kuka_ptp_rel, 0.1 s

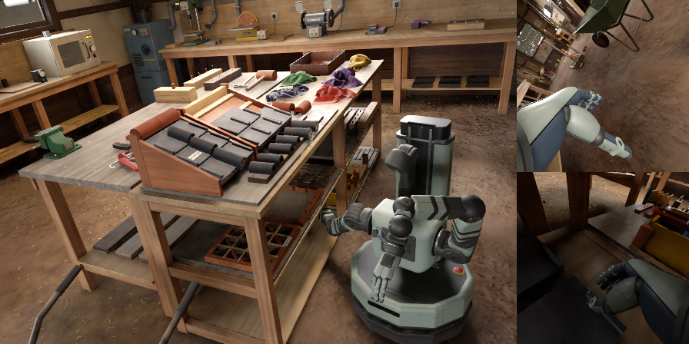R joints -24 37 -44 55 14 60 -130, -198 -782 146, 42 -38 -83, -84 -51 -19, 24, tips 13 21 105, 18 57 105, 4 58 105, -10 58 102. L joints 157 15 53 81 67 -33 -26, 518 118 593, 0 0 -100, -100 0 0, 81, tips 13 10 103, 18 -89 104, 3 -89 105, -11 -90 102. Torso joints 54. Base. Camera 1405 542 1516, -63 -63 -44, -65 75 -14

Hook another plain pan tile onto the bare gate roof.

R: PTP_REL {A1 0.00, A2 -0.27, A3 -0.22, A4 -1.22, A5 -0.17, A6 -1.44, A7 -0.14}
R: GRIP(23.8)
